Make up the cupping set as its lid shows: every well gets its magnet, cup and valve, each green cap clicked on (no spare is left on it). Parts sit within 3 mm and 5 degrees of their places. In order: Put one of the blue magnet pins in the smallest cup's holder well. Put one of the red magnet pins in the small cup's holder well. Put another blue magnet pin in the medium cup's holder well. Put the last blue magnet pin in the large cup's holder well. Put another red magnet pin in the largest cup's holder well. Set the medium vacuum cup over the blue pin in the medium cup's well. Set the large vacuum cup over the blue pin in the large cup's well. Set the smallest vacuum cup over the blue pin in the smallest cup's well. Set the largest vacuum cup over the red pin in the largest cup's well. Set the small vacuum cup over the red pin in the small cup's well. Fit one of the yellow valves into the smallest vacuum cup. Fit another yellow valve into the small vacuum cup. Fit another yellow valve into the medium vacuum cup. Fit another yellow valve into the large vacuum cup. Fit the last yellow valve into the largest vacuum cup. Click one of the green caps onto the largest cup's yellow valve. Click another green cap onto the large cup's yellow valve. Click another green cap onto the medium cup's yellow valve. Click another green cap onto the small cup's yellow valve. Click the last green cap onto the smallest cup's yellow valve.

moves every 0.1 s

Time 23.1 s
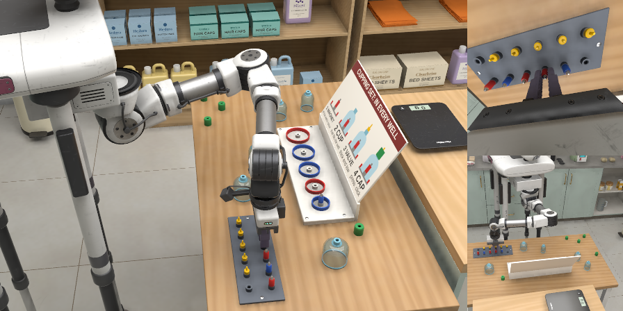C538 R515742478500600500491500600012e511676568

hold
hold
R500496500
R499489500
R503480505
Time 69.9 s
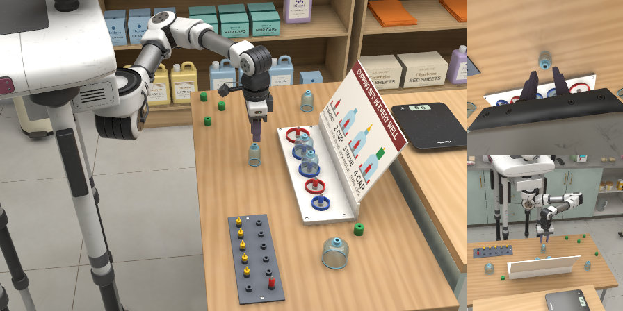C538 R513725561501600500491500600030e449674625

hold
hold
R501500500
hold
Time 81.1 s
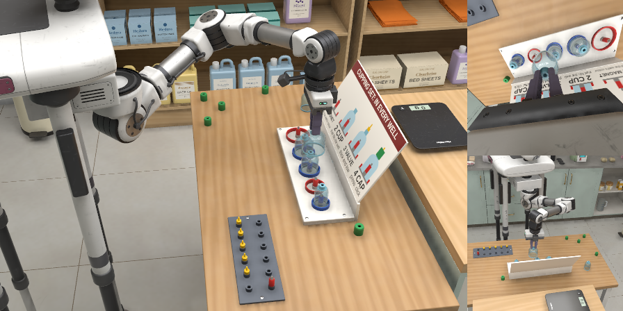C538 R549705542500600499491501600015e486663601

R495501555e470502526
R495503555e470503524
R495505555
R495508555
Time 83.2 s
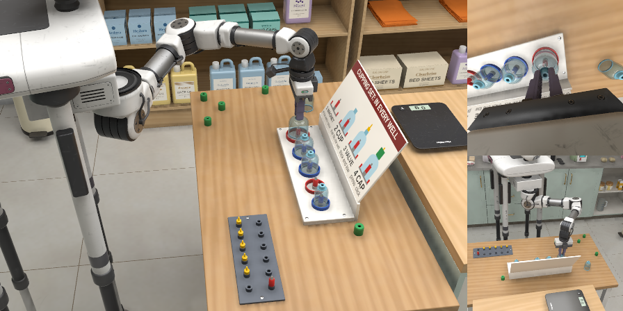C538 R545726587500600500491500600015e462677621

R500509500
R500507500
hold
hold
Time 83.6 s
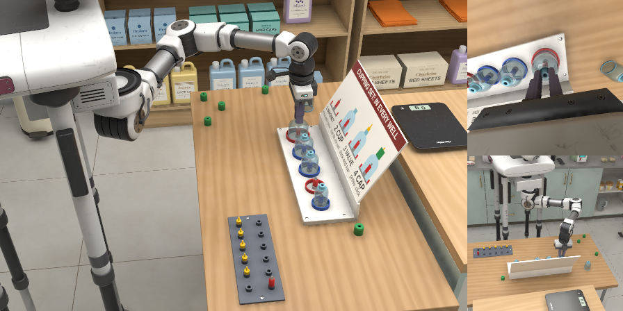C538 R545729587500600500491500600015e462679622

R500501500
hold
R500501500500500500510
hold
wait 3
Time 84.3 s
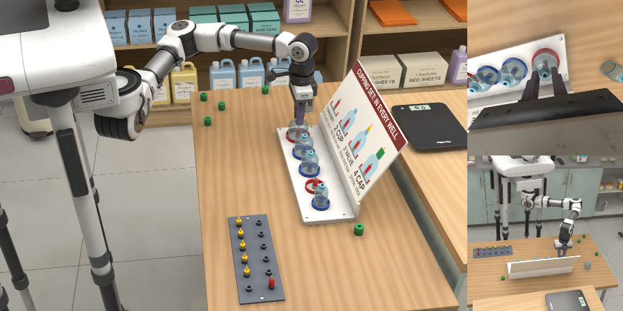C538 R545729587500600500491500600025e462679622

hold
R500498500
R500492501
R501485505500499500506
R505481519500497500500
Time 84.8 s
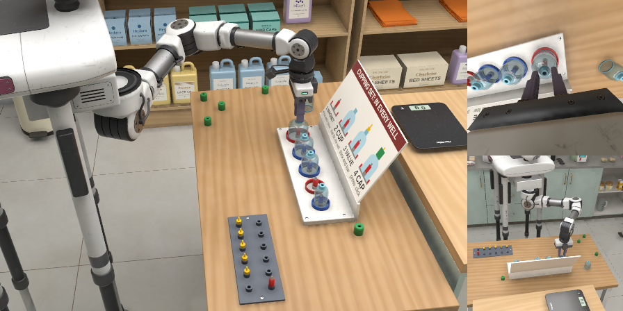C538 R545726587500600500490500600025e462677621

R509480535500494500500
R513484547500489500500
R514489553500485500500
R515495556500484500500
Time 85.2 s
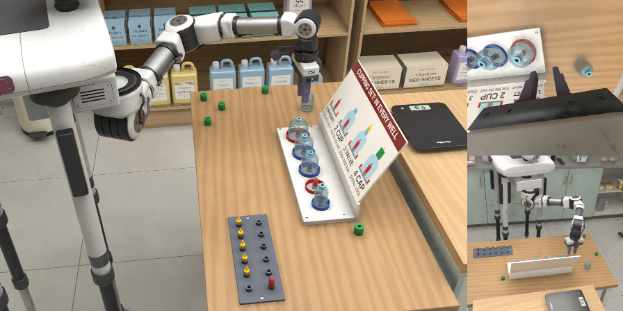C538 R550719605500600500476500597031e462675621

R514500556500484500500
R514507553500487500500
R512514547501491500500
R509518532501495500500
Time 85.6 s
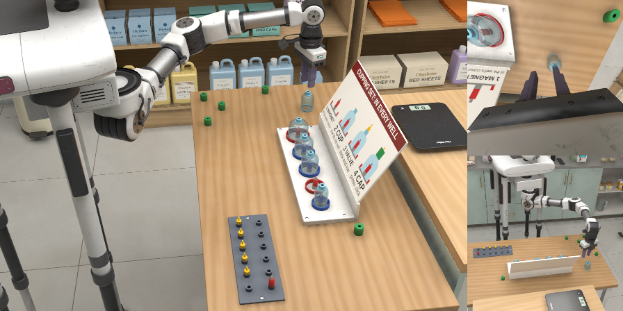C538 R555722627499600499458500591031e467676619

R505518517
R502512506
R500506502
R500501500
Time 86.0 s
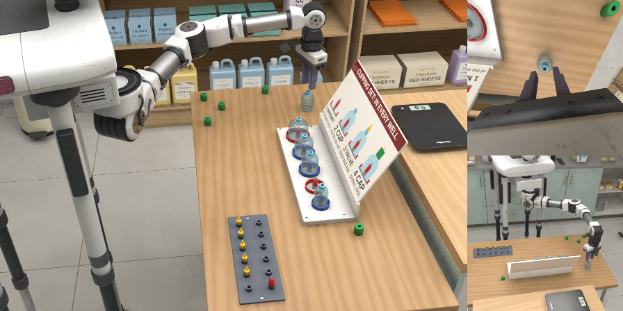C538 R557727631500600500457500590031e468679619

hold
hold
hold
R500507500
R500514500
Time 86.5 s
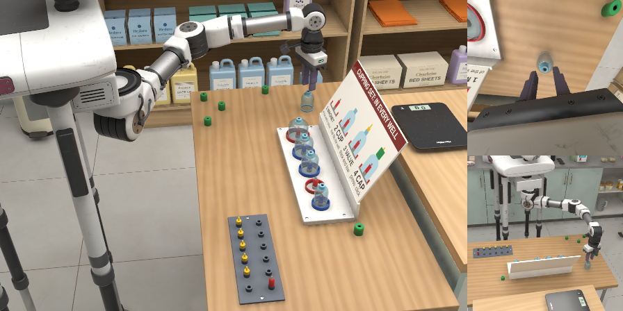C538 R556729631500600500457500590031e468679619

R500517500
R500513499
R500508499
R500503500
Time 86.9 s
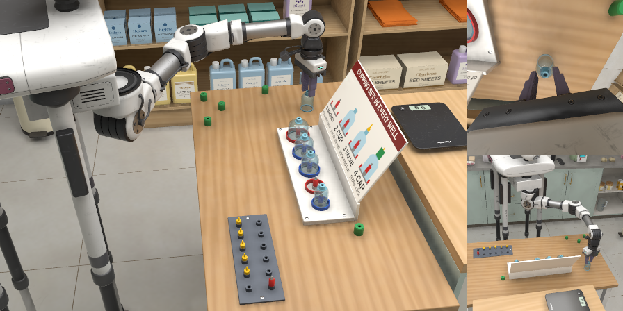C538 R556733631500600500457500590031e467682619

hold
R500500500500500500481
hold
hold
hold
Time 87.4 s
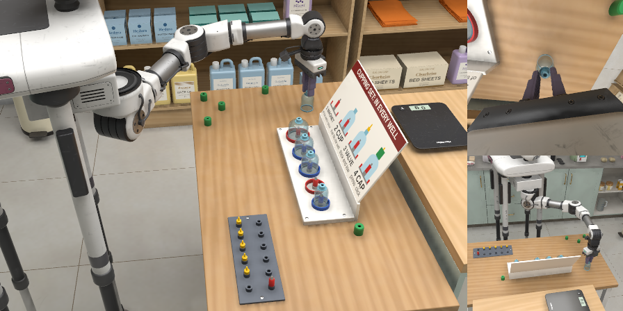C538 R556733631500600500457500590016e467682619

hold
hold
R500498500
R500491499500500500495
R500482497
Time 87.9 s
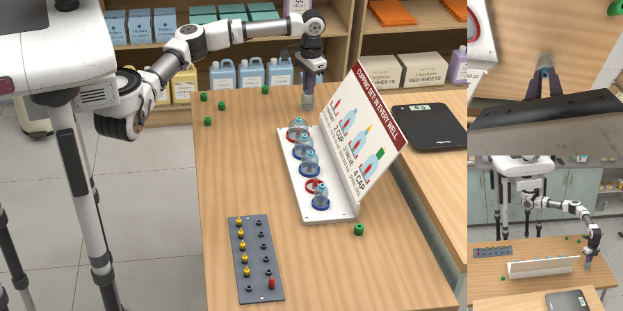C538 R557732631500600500457500590015e468681619

R499471485500501500500
R498464471500502500500
R498464458500503500500
R497471451500504500500
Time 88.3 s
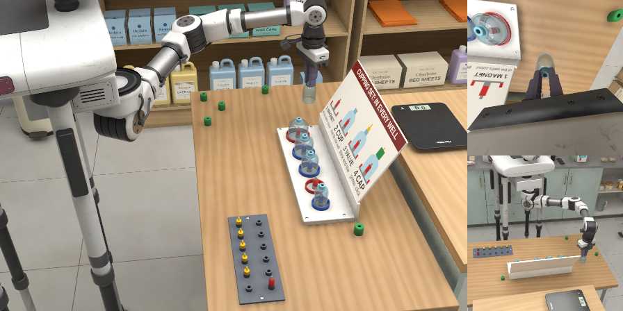C538 R556719621500600500459500591015e467674618

R497478446499505500500
R497482445499506500500
R497485443500507501500
R497488443500507501500
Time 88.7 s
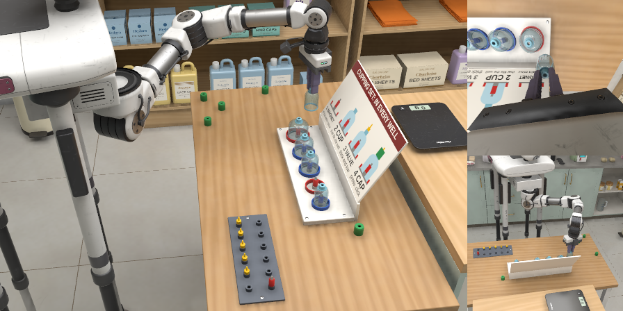C538 R555710595500600501468499595015e468669616

R497490443500508500500
R497493442499508500500
R497495442499508500500
R497496442499508500500
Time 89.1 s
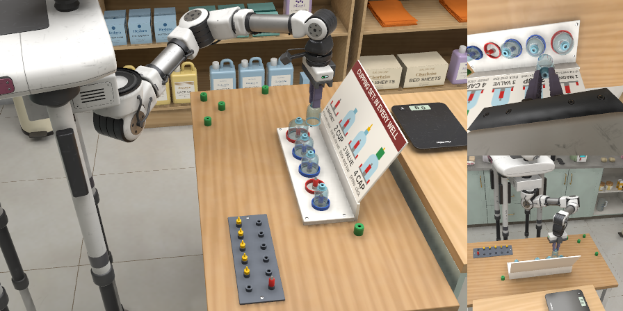C538 R553707574500600500478500597015e474667612

R497498442500507500500
R498500441500506500500
R498504441500506500500
R497508443499505500500
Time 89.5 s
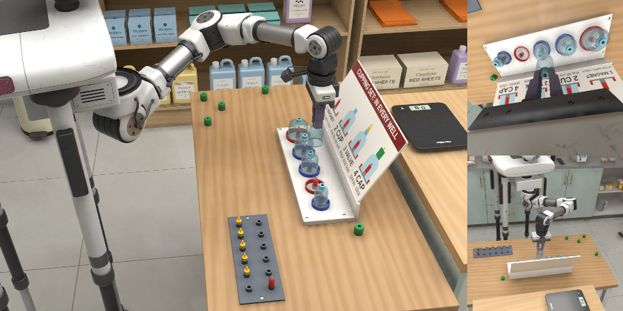C538 R552707549500600501487499599015e483665605

R497513447499503500500
R497518453499502501500
R499520467
R499519483500500500500
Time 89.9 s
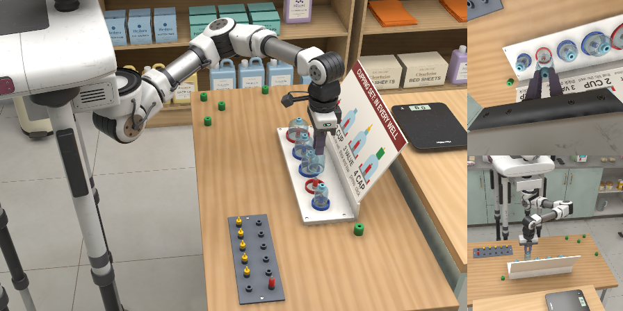C538 R551715529499600500490500600015e492667597

R500512494
hold
hold
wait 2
R500505501
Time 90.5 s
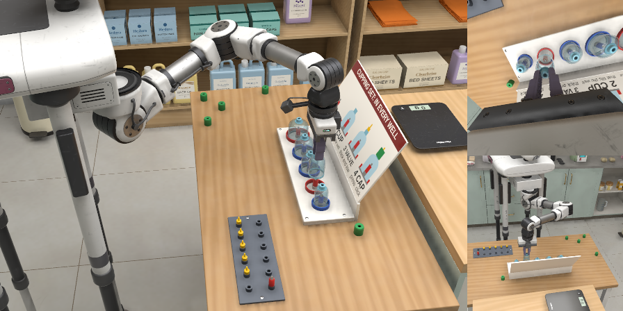C538 R551717529500600500490500600015e493668597

R500512501
R500519501
R500522500
R500519500
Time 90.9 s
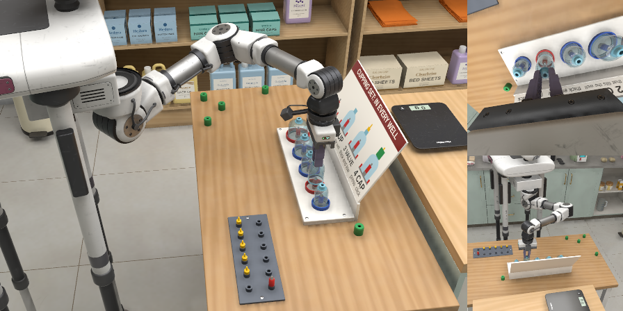C538 R551723529500600500490500600015e493671598

R499514500
R500510500
R500508500
hold
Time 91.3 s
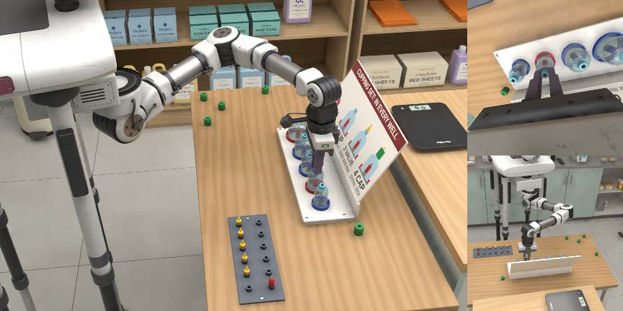C538 R551729529500600500490500600015e493674598

R500501500
hold
hold
R500500500500500500510
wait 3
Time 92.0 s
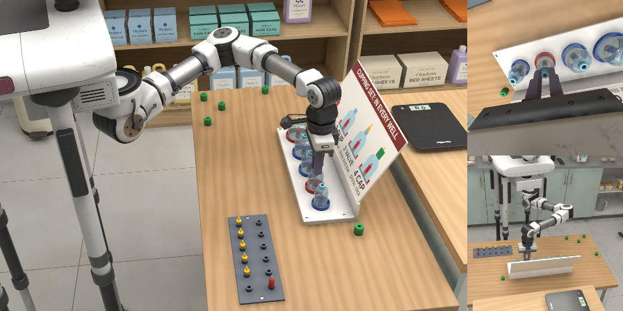C538 R551729529500600500490500600015e493674598

hold
hold
R500497500
R499491500
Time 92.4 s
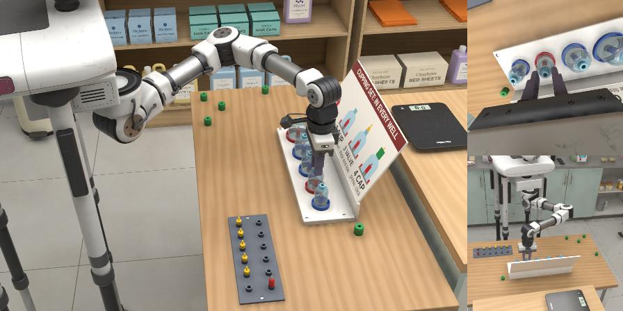C538 R551728529500600500490500600025e493674598

R492485495
R480484488
R469486480
R461489475
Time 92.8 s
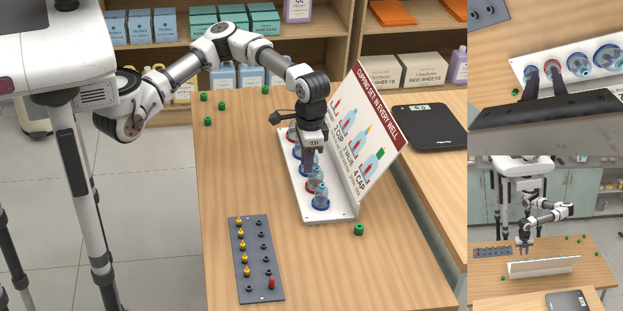C538 R542722523500600500490500600025e492670598

R457493472
R455497472
R455500471
R455503471
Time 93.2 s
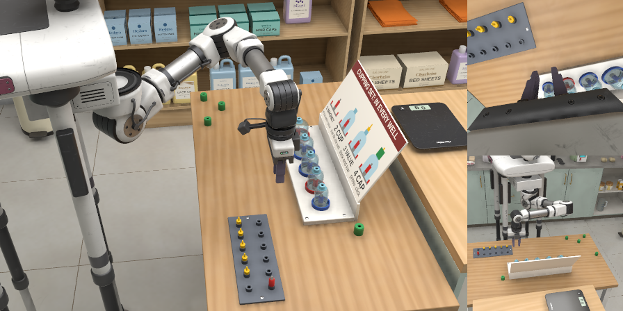C538 R526721513500600500490500600025e492666597

R455506471
R456510472
R460517475
R466524479
